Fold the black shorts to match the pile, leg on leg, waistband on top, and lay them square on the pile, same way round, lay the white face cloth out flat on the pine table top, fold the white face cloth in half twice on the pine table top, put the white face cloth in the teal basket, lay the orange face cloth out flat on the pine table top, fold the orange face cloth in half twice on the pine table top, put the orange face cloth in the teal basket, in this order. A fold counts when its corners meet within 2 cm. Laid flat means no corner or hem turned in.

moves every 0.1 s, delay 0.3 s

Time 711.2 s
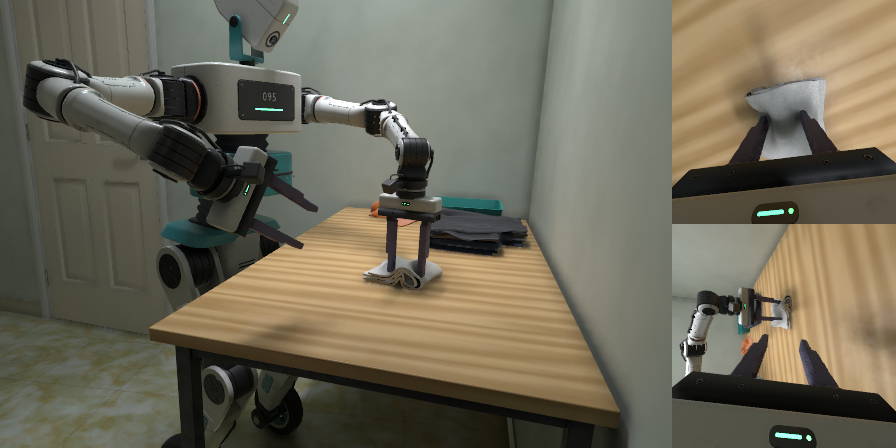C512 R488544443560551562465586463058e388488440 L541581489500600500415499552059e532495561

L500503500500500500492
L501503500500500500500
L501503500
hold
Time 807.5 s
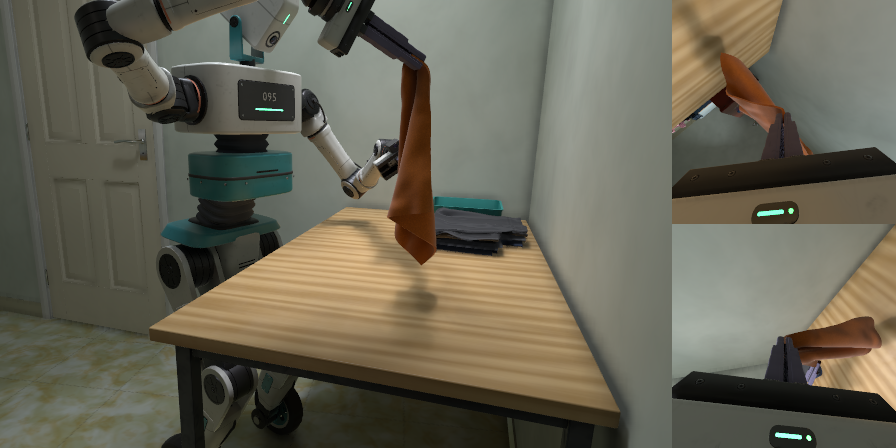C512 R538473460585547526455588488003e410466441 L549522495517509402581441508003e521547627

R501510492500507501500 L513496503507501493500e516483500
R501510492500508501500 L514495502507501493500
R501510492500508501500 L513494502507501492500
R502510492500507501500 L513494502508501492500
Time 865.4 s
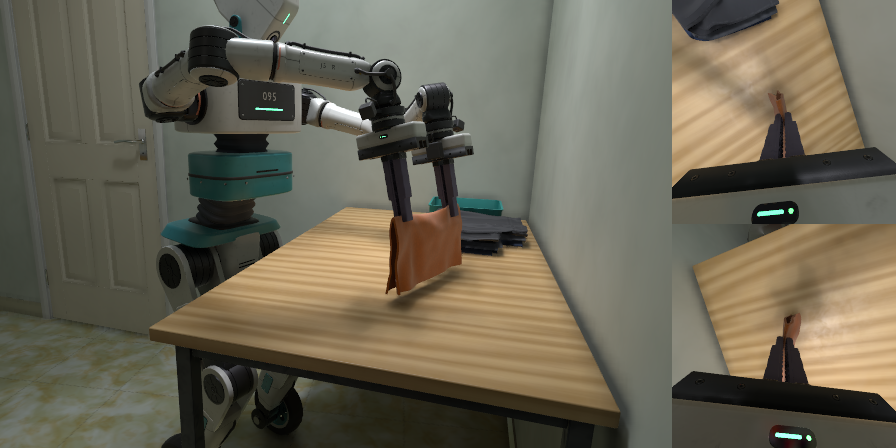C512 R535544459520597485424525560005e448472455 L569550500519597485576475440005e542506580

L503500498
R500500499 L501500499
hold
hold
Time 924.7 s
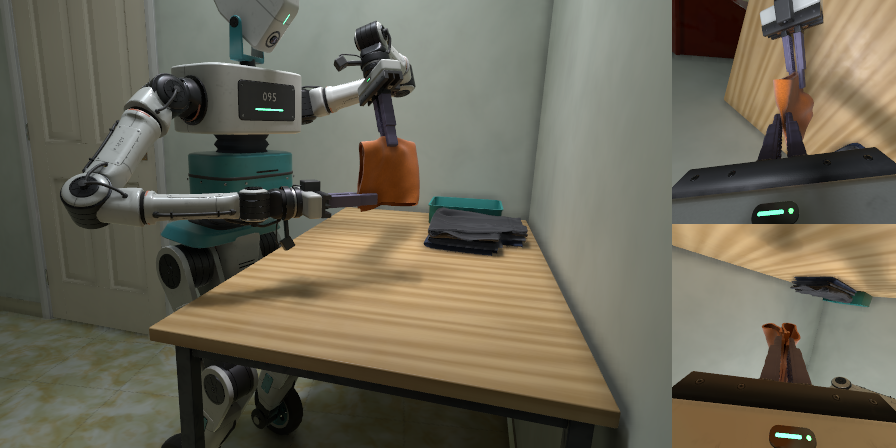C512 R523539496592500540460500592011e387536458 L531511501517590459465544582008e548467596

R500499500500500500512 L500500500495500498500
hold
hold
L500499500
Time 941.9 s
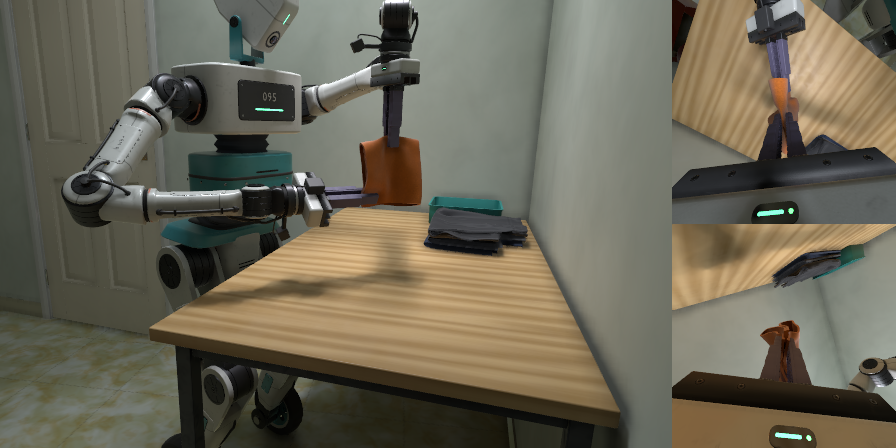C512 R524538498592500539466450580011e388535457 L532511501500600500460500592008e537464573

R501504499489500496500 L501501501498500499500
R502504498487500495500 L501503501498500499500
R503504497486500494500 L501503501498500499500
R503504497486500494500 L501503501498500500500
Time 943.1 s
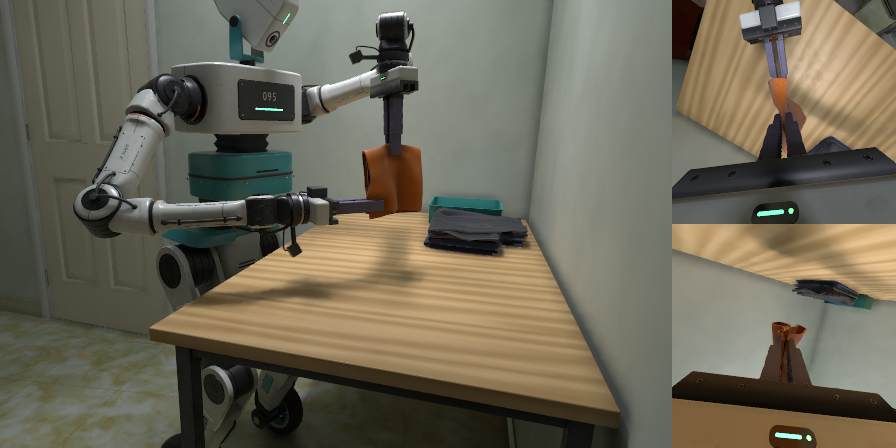C512 R527542495592500540460503592011e390542463 L533516501504599491461510591008e541465580

R506504492487499495500 L502507499492500497500
R507504491487498495500 L503508499491500496500
R509503489486498495500 L504508499490501496500
R510503488486498495500 L504509499490501496500
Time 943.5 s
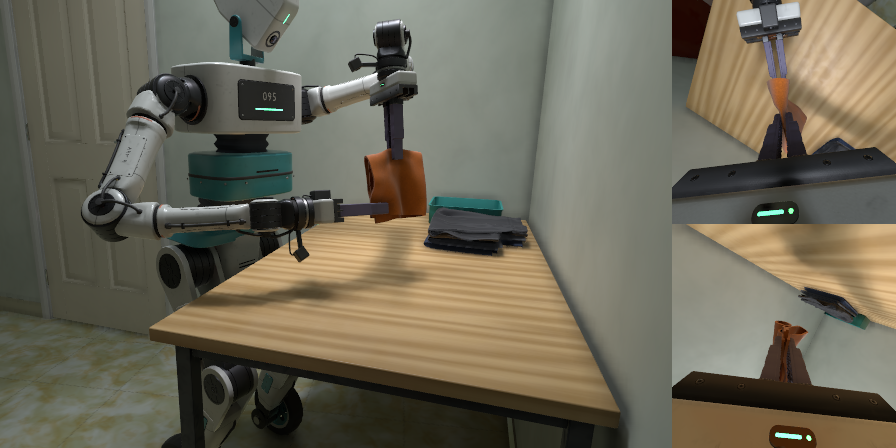C512 R529544492591501541460524589011e392544465 L534519501507598483461519590008e544467584

R510504487486498495500 L505510499490500496500
R509504486486498495500 L505510499491500496500
R509505486486499496500 L505511498491500496500
R510504487487499495500 L504512498490500496500
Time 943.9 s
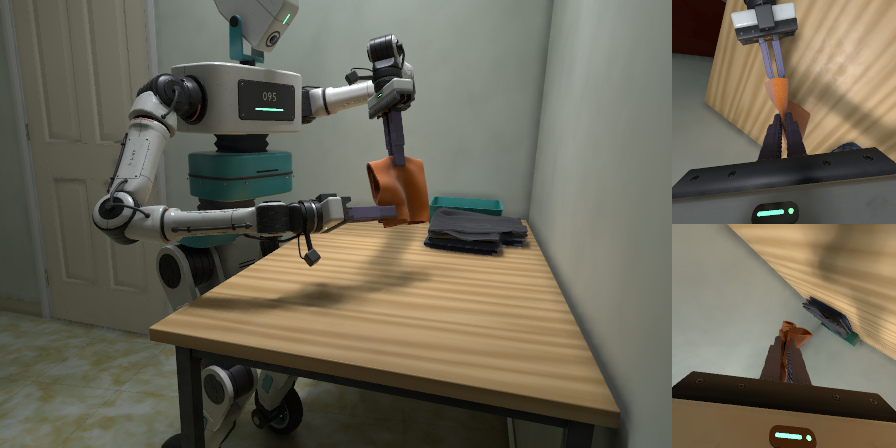C512 R533546488590503543460544580011e397546466 L536523501513594469463534587008e547471592

R509504488487498495500 L504511499490500496500
R508505489486498496500e511497496 L504512499491500496500e503508516
R507505490486498496500e509495494 L503512499491500496500
R505505492486498497500 L502512500491500496500
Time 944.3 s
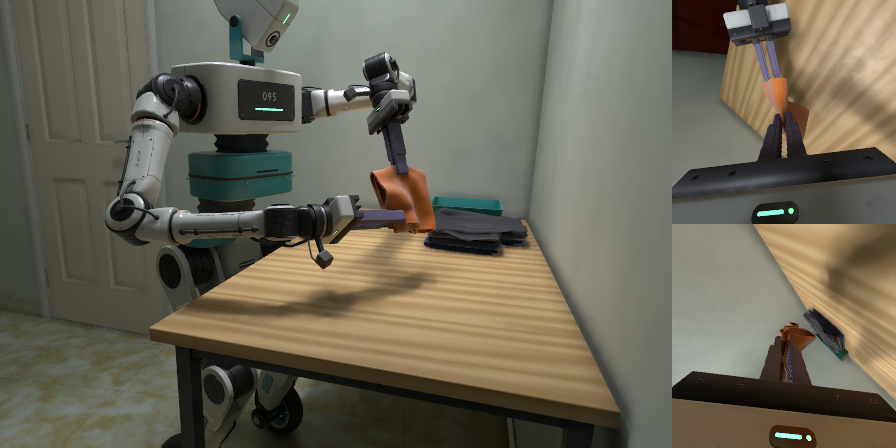C512 R537548482589505545462562569011e402547467 L538528500518588456465548581008e550476599

R505505494486498498500 L502513500492500497500
R505505493485498498500 L502514500493500497500
R504506494485498498500 L502515500493500497500
R504506494485498499500 L502515500493500497500
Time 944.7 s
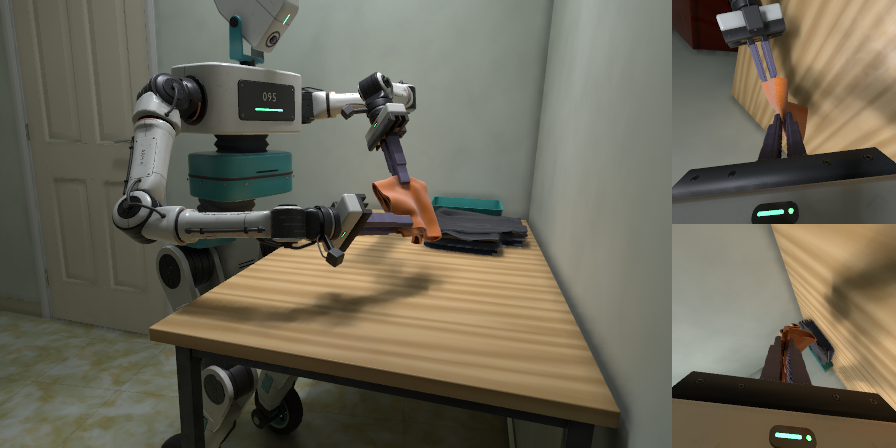C512 R540550478588510546464577553010e407545465 L539533500523580445468560574008e551480606

R504506494485498499500 L502516500493500497500
R504506495486498499500 L502517500493500497500
R503507496486498499500 L501517501493500497500
R503505496486498499500 L501517501494500497500
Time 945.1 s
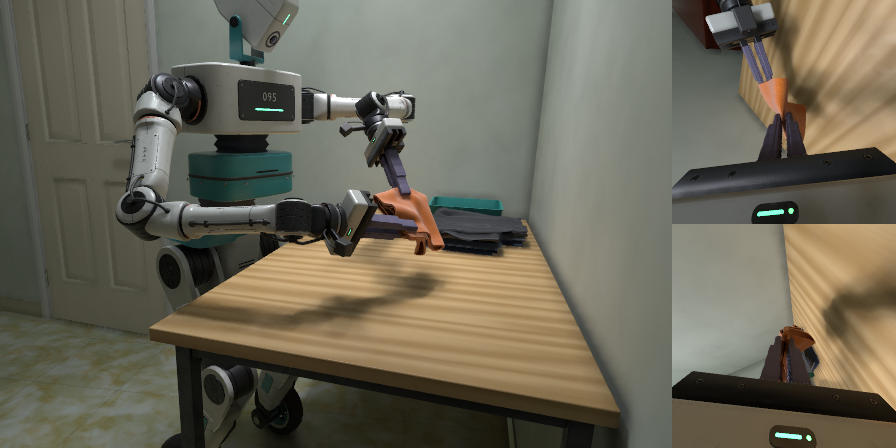C512 R542552475587518546464587534010e410543463 L540540499526573437471568567008e552487610

R502505497487498499500 L500516501494500497500
R502505498489498499500 L500514501495500497500
R501503498491499499500 L500510501496500498500
R500502499494499499500 L500506500497500499500
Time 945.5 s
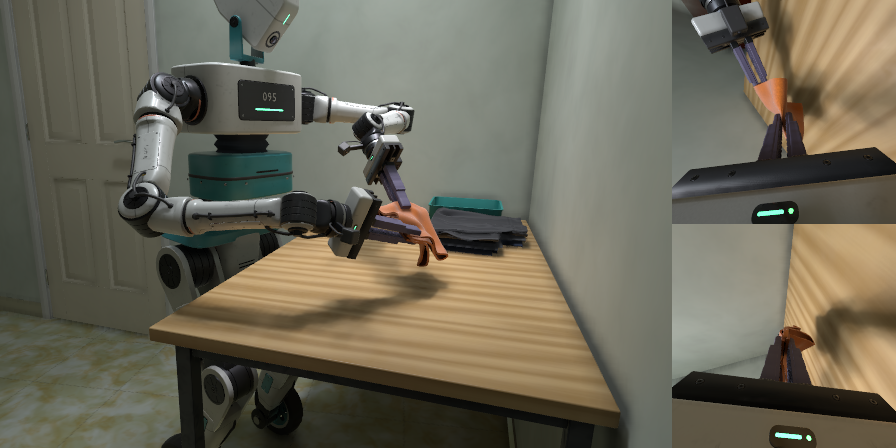C512 R543555473586526544464592514010e412541461 L541547500529566431474575561008e552494614

R500501499 L500503500
R501501500499500500500
hold
hold
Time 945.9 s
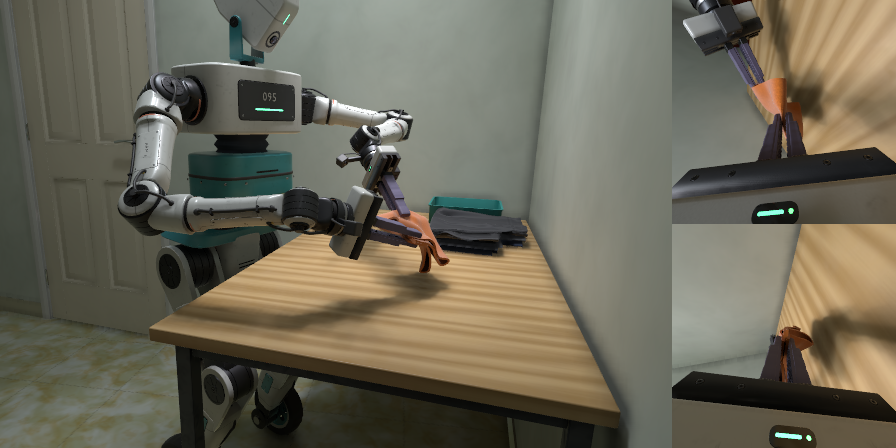C512 R543556473585530543465594503010e412540460 L541551500531562428475579557008e551500616

hold
R499502499499500500500 L500502501
R499504499498500500500 L499505501
R498507500497500500500 L498509501
R497509500496500501500 L497511500
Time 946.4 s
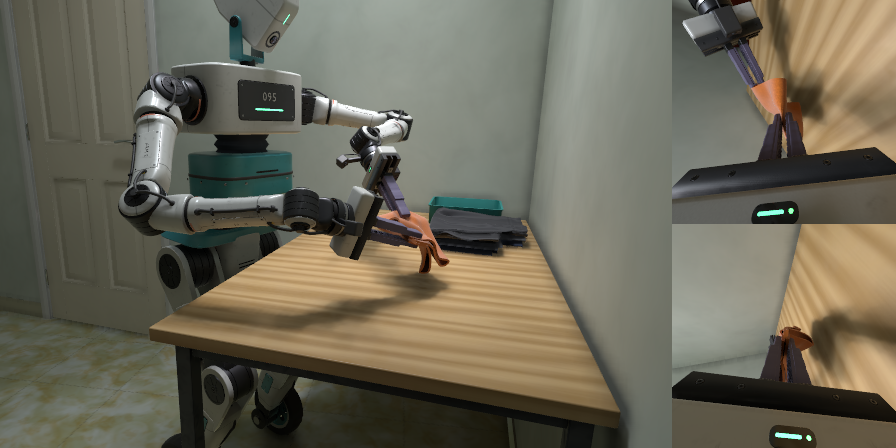C512 R544556473585530543465594503010e413540460 L541551500531562428475579557008e551500617

R494511501495500501500 L495513501
R492511501495499501500 L492514502
R490511501495499502500 L489514503
R488510502496499503500 L487512503e498507496
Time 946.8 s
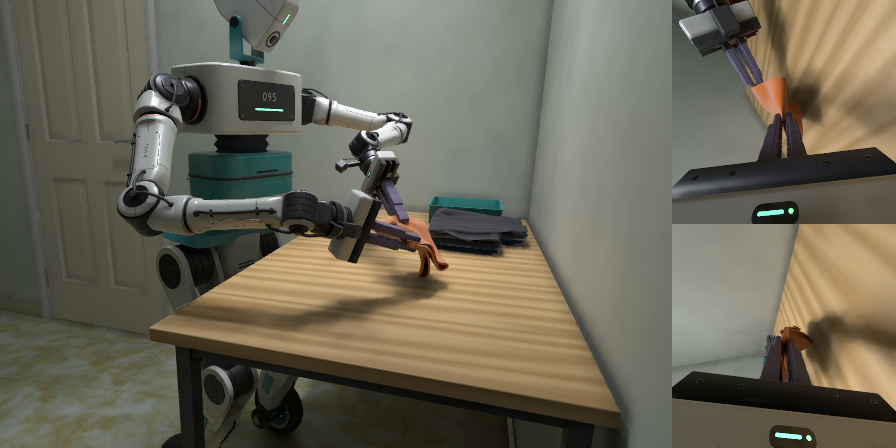C512 R543559473585532542464593500010e412540460 L540555500531562428475579557008e550503616

R486509503496500503500 L486510504
R485508503496500502500 L486510504
R486508503496499502500e487495494 L486510504
R487509503496499503500 L486510503
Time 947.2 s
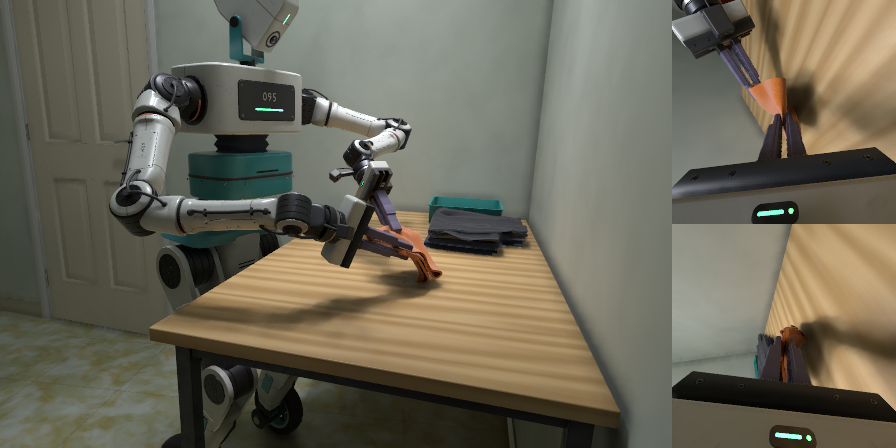C512 R539564474584537540462592494010e408540459 L536561501531562427476579556008e549507615

R486509503496500503500 L486510503
R486509503497500503500 L486511504
R486510502497499504500 L486511504
R487510503497499504500 L486512503
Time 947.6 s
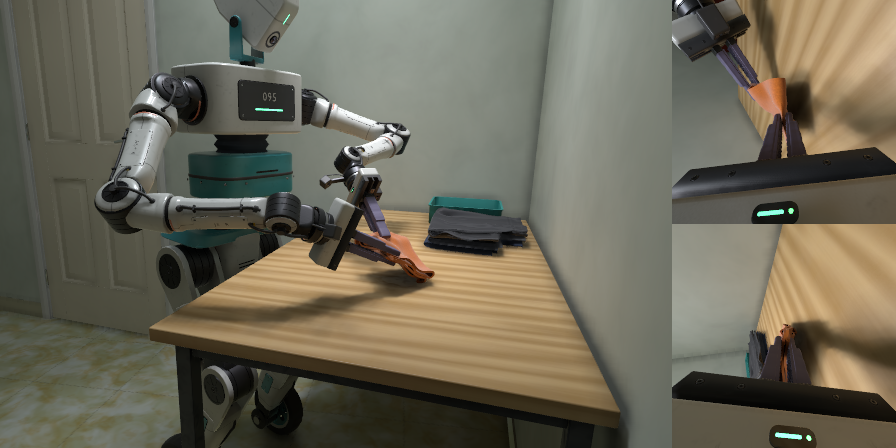C512 R532567475582542538458590489010e402538457 L530565502531562427476579556008e548511614

R487511502496500503500 L487512503
R487511502496500503500 L487511503
R487511503497500504500 L487511504
R488511503497500504500 L487512503
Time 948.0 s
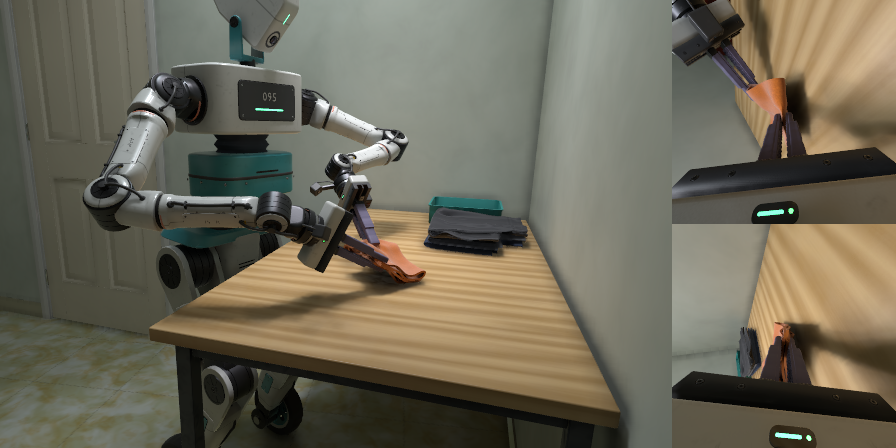C512 R526572477580548537454588485010e398537456 L524570504531562428476579557008e546516613

R489511502497499504500 L489511503
R490509501498499504500 L491509503
R493507501 L493507502
R496505501499500502500 L495505501
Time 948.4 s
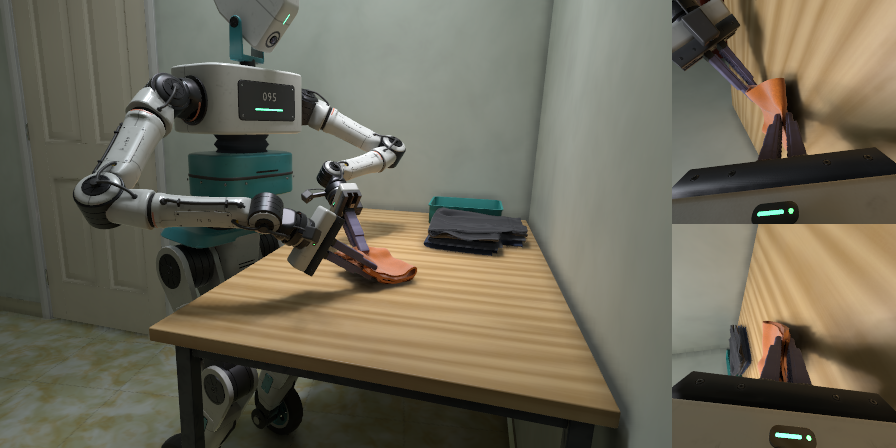C512 R521576478577553534450585482010e394536456 L518575505531562427476579557008e544521611

R498503500
hold
L500500501
hold
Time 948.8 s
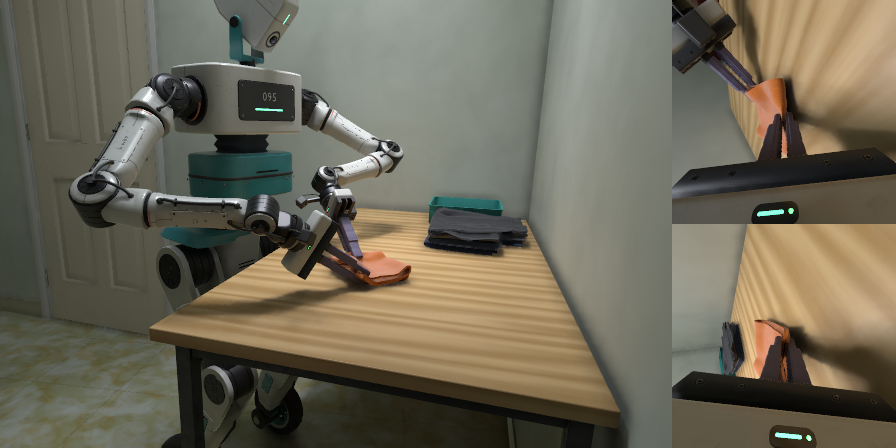C512 R518580479575557534447582480010e392535456 L515579506531562427476579556008e542524611

hold
L500500500500500500510
hold
hold
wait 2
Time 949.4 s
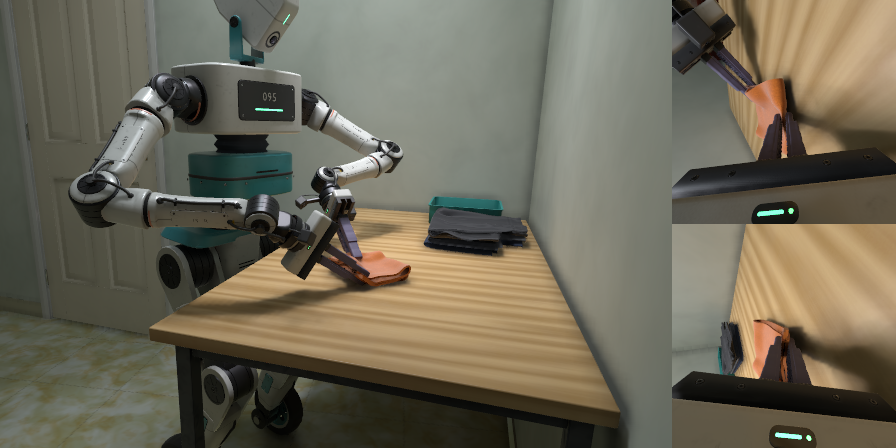C512 R517580479575557534447582480010e392535456 L515579506531562427475579556008e542524611

hold
L500500500
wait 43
L500500500500500500518
L501498498
L501496497
L502494496
L502494496
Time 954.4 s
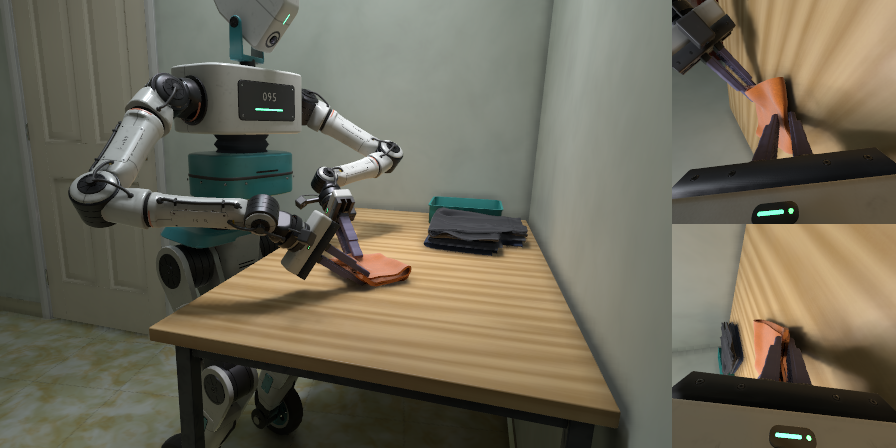C512 R517580479575557534447582480010e392535456 L515579506531562427476579556018e542524611

L501496497e502495495
L500498499
L499499504502500500500
L497500508504500501500
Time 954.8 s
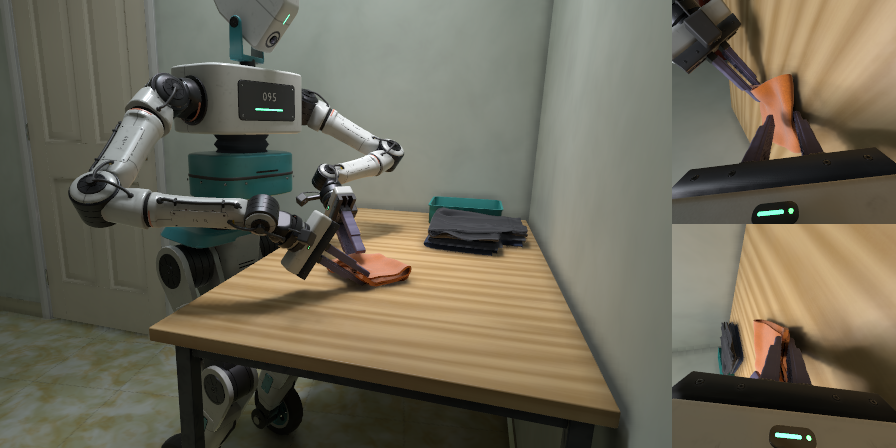C512 R517580479575557534447582480010e392535456 L515576504531561427476579556036e543523610

L495500512505500502500
L493500515506500503500
L494500514507500503500
L495499510507500503500
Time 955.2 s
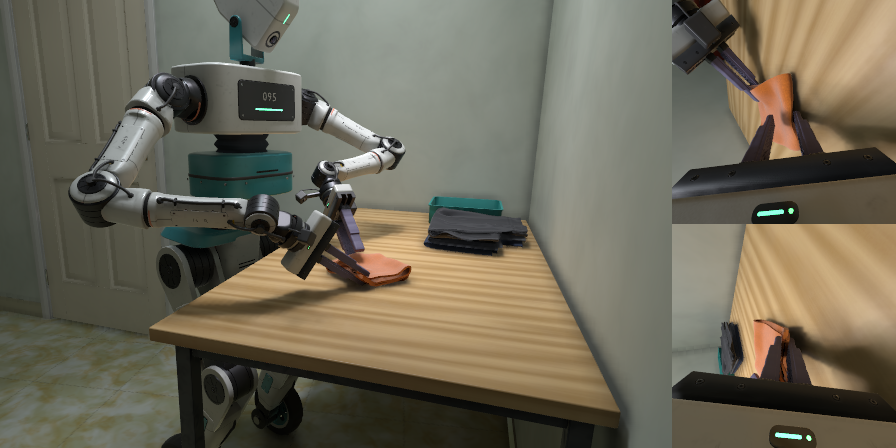C512 R517580479575557534447582480010e392535456 L514576507530564430475576559036e544521609

L497499506507500504500
L499498503508500504506
L500496500508500503500
L500493499507500503509
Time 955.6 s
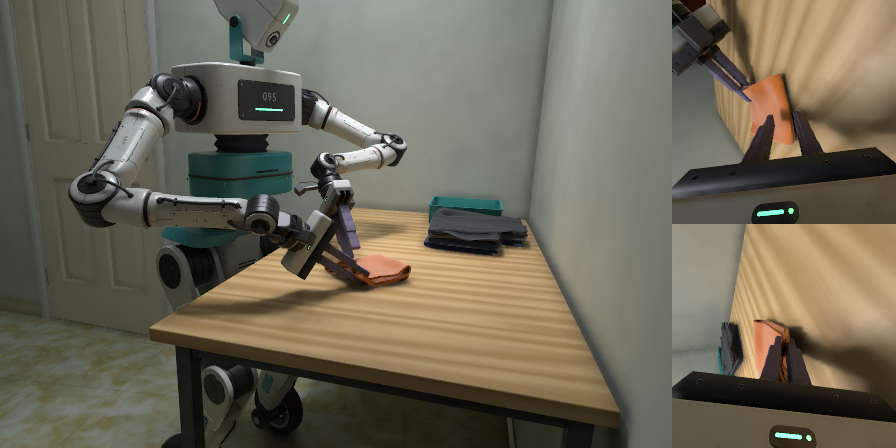C512 R517580479575557534447582480010e392535456 L512576512527572437472569567036e545519609

L500490500507500503500
L500487500507500503513
L500486499507500503500
L501485498507500503503
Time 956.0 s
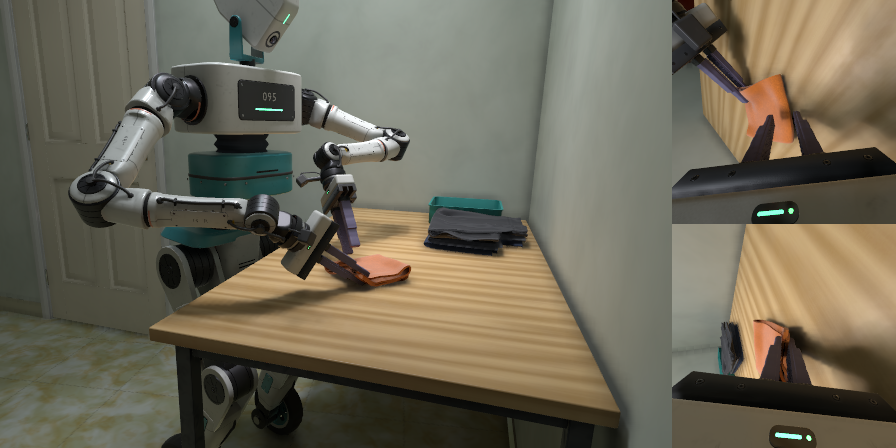C512 R517580479575557534447582480010e392535456 L512573512523580445468560574045e547514605

L500483498506500503500
L501483499506500502500
L501483498505500502500
L501484497505500502504
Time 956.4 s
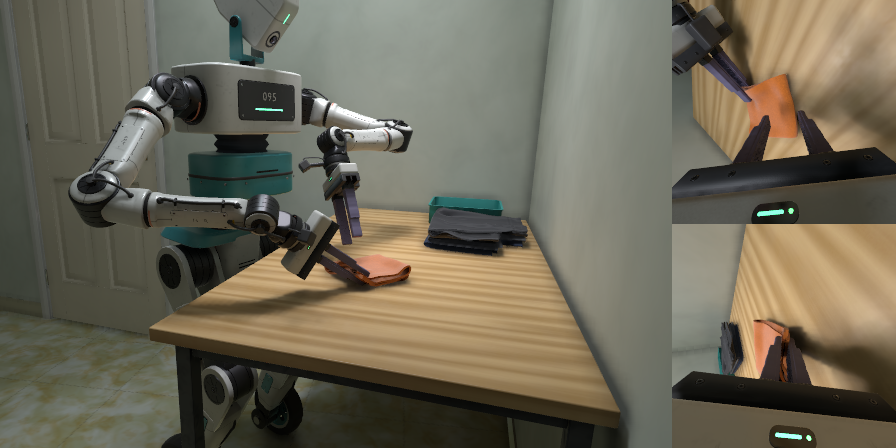C512 R517580479575557534447582480010e392535456 L512567512520587454466550580052e548508600

L501487498504500502500
L500490499503500502500
L500495499
hold
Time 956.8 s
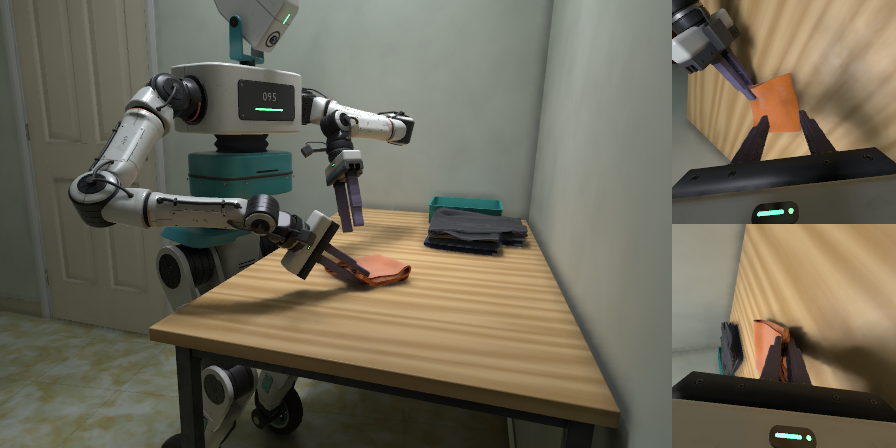C512 R517580479575557534447582480010e392535456 L512560511517590461465543583056e549502596

hold
hold
R500499500499500500511
R501499500499500500521
R502498500
